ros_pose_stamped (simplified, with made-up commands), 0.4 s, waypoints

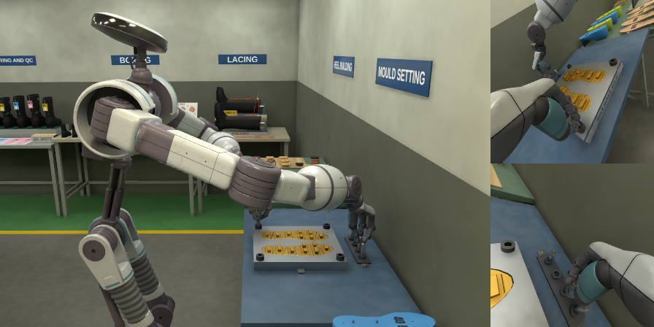R 835 -25 884, -1 0 -100, 82 57 0, 0, tips 22 46 152, 33 64 154, 8 69 154. L 462 126 909, 8 0 -100, -82 57 -7, 0, tips 22 -47 152, 34 -64 154, 9 -70 154. Base. Camera 439 -1426 1547, -2 97 -26, 100 1 -1
right_pose: {position: {x: 0.8353, y: -0.0250, z: 0.8841}, orientation: {x: -0.464, y: -0.886, z: 0.000, w: 0.004}}
right_gripper: {position: 0.0004}
right_thumb: {thumb_x: 0.0216, thumb_y: 0.0461, thumb_z: 0.1520}
right_index: {index_x: 0.0332, index_y: 0.0645, index_z: 0.1537}
right_middle: {middle_x: 0.0082, middle_y: 0.0694, middle_z: 0.1540}
left_pose: {position: {x: 0.4622, y: 0.1256, z: 0.9094}, orientation: {x: -0.466, y: 0.884, z: -0.018, w: 0.038}}
left_gripper: {position: 0.0000}
left_thumb: {thumb_x: 0.0215, thumb_y: -0.0473, thumb_z: 0.1524}
left_index: {index_x: 0.0338, index_y: -0.0645, index_z: 0.1541}
left_middle: {middle_x: 0.0091, middle_y: -0.0700, middle_z: 0.1539}
base: {forward: 0.0000, left: 0.0000, turn_left: 0.000}

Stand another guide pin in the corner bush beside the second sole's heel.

right_pose: {position: {x: 0.8351, y: -0.0254, z: 0.8909}, orientation: {x: -0.464, y: -0.886, z: 0.000, w: 0.004}}
right_gripper: {position: 0.0000}
right_thumb: {thumb_x: 0.0226, thumb_y: 0.0550, thumb_z: 0.1501}
right_index: {index_x: 0.0322, index_y: 0.0611, index_z: 0.1527}
right_middle: {middle_x: 0.0082, middle_y: 0.0629, middle_z: 0.1515}
left_pose: {position: {x: 0.4622, y: 0.1256, z: 0.9100}, orientation: {x: -0.466, y: 0.884, z: -0.018, w: 0.038}}
left_thumb: {thumb_x: 0.0215, thumb_y: -0.0493, thumb_z: 0.1519}
left_middle: {middle_x: 0.0090, middle_y: -0.0690, middle_z: 0.1534}
base: {forward: -0.0001, left: 0.0001, turn_left: 0.000}
